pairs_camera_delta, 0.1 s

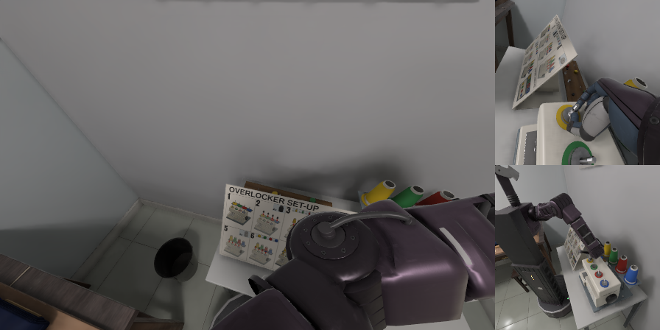R 443 212 480, -23 77 59, -61 -59 53, 3, tips 15 26 91, 16 47 92, 6 37 56, -8 35 50, -18 34 45. Base. Head -45 46. Camera 714, 0 -69 -72

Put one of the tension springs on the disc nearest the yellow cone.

position x=+0 y=+0 z=+0 rotation rx=+0.0 ry=-0.6 rz=-0.6 grip=+5 thumb thumb_x=+0 thumb_y=-5 thumb_z=+1 index index_x=+0 index_y=+4 index_z=+0 middle middle_x=+0 middle_y=+0 middle_z=+1 ring ring_x=+0 ring_y=-1 ring_z=+0 little little_x=+0 little_y=+0 little_z=+0 | base forward=+0 left=+0 turn_left=+0.0 | head pan=+0.1 tilt=+0.0
